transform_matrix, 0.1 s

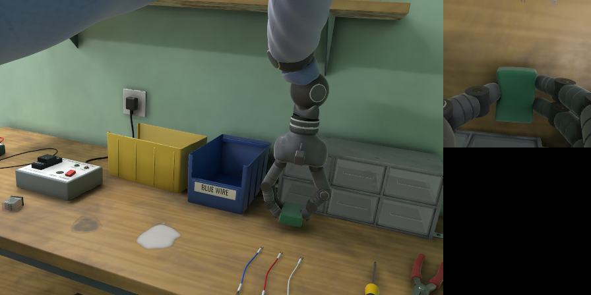R 833 64 47, 0 0 -100, -75 67 0, 39, tips 0 -31 176, 15 30 178, -15 30 178. Camera 345 -556 406, 42 86 -29, 91 -42 8
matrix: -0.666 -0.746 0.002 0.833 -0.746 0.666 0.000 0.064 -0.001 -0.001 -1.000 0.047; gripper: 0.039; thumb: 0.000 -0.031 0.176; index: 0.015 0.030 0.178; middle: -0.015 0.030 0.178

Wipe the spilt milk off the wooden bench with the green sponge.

matrix: -0.666 -0.746 -0.001 0.811 -0.746 0.666 0.000 0.049 0.000 0.000 -1.000 0.062; gripper: 0.024; thumb: 0.000 -0.029 0.175; index: 0.015 0.028 0.177; middle: -0.015 0.028 0.177
